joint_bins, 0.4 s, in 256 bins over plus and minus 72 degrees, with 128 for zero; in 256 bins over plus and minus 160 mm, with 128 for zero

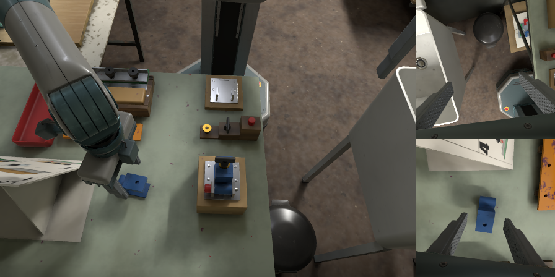R joints 103 26 -107 69 105 -83 138, 742 -200 881, 0 0 -100, -99 12 0, 70. L joints 134 48 -114 94 -61 98 -138, 572 336 1095, 0 0 -100, 0 -100 0, 128. Torso joints 573. Base. Camera 938 -27 1451, -48 -1 -88, -9 100 4

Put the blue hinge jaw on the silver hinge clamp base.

126 128 128 129 127 129 129 108 128 128 128 128 128 128 128 255 128 128 128 128
